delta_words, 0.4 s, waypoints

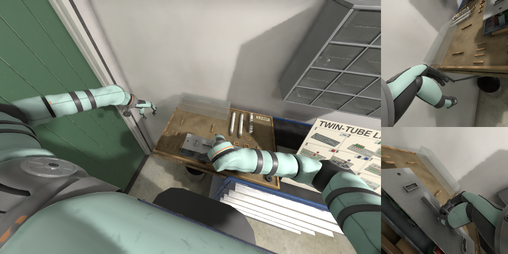R 113 503 275, 4 99 13, 24 -13 96, 0, tips 13 35 102, 19 45 104, 6 45 104. L -221 503 468, 1 100 0, -80 0 -60, 37, tips 13 -14 105, 20 -64 105, 6 -64 105. Base. Head 18 52. Camera 1561, 0 79 61, 100 0 0

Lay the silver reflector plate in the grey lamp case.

R down 13 tipaway 0t503531480i497481490m498485491 L right 0 open 1t500500500i500500500m500500500 B500500500 E500500
